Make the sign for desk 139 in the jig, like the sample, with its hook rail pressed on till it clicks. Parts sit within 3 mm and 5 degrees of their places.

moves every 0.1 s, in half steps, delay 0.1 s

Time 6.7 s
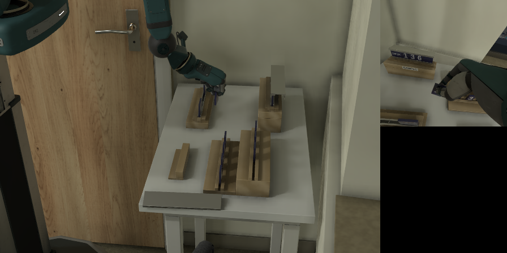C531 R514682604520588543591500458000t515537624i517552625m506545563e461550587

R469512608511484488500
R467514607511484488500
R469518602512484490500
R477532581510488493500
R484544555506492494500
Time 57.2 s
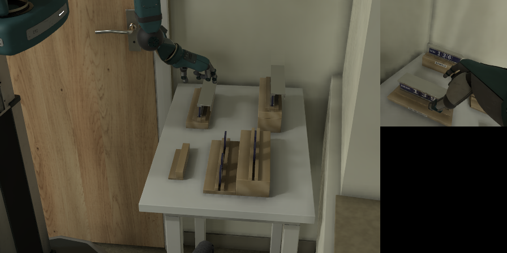C531 R502683625512590542598497480050t515502624i515592626m507543574e458552603

R483486474498504507500
R491492486
hold
R499500498500500500500
hold
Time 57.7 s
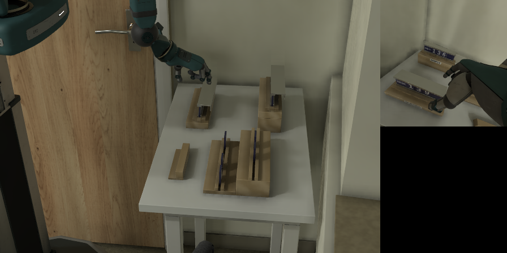C531 R499680620510591541597500477050t515502624i515592626m507543574e457546600

hold
hold
hold
hold
hold
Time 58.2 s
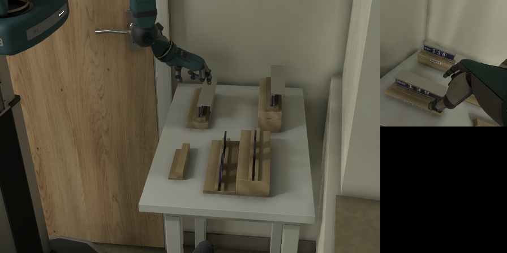C531 R499681620510591541597500477050t515502624i515592626m507543574e457546600

hold
hold
hold
hold
hold
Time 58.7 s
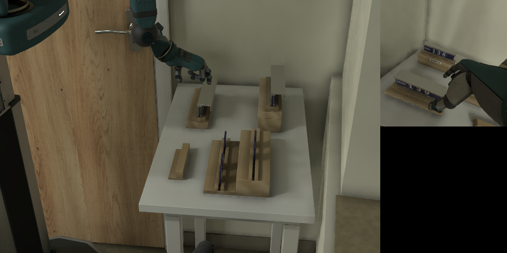C531 R499681620510591541597500477050t515502624i515592626m507543574e457546600

hold
hold
hold
hold
hold
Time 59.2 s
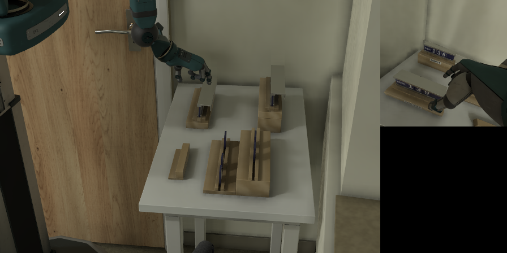C531 R499681620510591541597500477050t515502624i515592626m507543574e457546600

done
